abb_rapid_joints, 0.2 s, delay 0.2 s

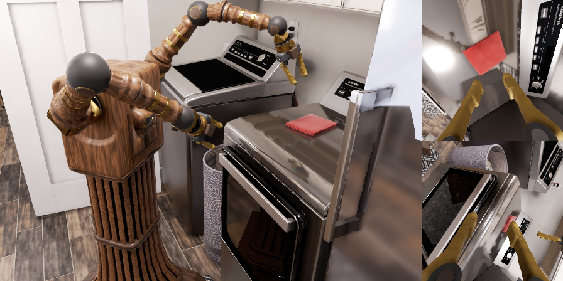R joints 136 31 39 124 27 -8 -7, 401 -5 1076, 17 79 -59, 15 57 80, 60. L joints 145 9 5 67 -26 -54 -35, 620 334 1209, 43 19 -88, 57 70 43, 40. Torso joints 412. Camera 755 -989 1582, -31 84 -45, 94 35 0
T_ROB_R: MoveAbsJ [135.7,31.1,39.0,124.0,26.7,-8.5,-7.3], vmax, fine, tool0;
T_ROB_R: g_MoveTo 60.0;
T_ROB_L: MoveAbsJ [145.4,9.2,5.2,67.0,-25.6,-53.9,-34.9], vmax, fine, tool0;
T_ROB_L: g_MoveTo 40.5;
Set_torso [412.1];

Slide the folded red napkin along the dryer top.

T_ROB_R: MoveAbsJ [96.6,41.1,64.9,131.5,11.2,23.6,-12.1], vmax, fine, tool0;
T_ROB_L: MoveAbsJ [139.3,10.1,1.9,72.3,-34.3,-34.0,-41.4], vmax, fine, tool0;
